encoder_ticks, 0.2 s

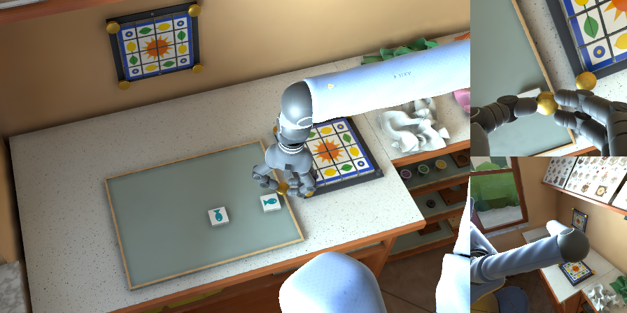R joints 122 35 -122 123 -65 15 -70, 640 -161 61, 1 1 -100, -45 -90 -1, 21, tips 0 -26 159, 15 16 160, -15 18 160. Torso joints 553. Base. Camera -117 233 1358, 55 -19 -81, -31 -95 1
3441,2451,658,3449,1304,2215,1253,21,0,-26,159,15,16,160,-15,18,160,553,0,0,2048

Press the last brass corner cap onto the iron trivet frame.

3464,2503,629,3453,1290,2220,1146,6,0,-17,155,15,10,157,-15,10,157,551,0,0,2048
